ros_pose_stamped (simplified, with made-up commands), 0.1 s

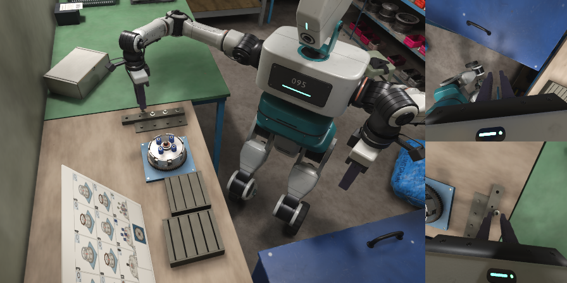R 363 -507 67, 1 1 -100, -51 -86 -1, 25. L 399 249 206, 0 0 -100, 99 -17 0, 20. Base. Camera 989 171 855, -58 -33 -74, -54 84 5
right_pose: {position: {x: 0.3633, y: -0.5070, z: 0.0665}, orientation: {x: -0.965, y: 0.263, z: -0.001, w: 0.006}}
right_gripper: {position: 0.0247}
left_pose: {position: {x: 0.3995, y: 0.2486, z: 0.2062}, orientation: {x: -0.764, y: -0.645, z: 0.001, w: 0.001}}
left_gripper: {position: 0.0200}
base: {forward: 0.0000, left: 0.0000, turn_left: 0.000}

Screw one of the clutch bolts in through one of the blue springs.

right_pose: {position: {x: 0.3628, y: -0.5087, z: 0.0633}, orientation: {x: -0.964, y: 0.264, z: -0.001, w: 0.002}}
left_pose: {position: {x: 0.3996, y: 0.2489, z: 0.2061}, orientation: {x: -0.764, y: -0.645, z: 0.001, w: 0.001}}
base: {forward: 0.0001, left: 0.0000, turn_left: 0.000}
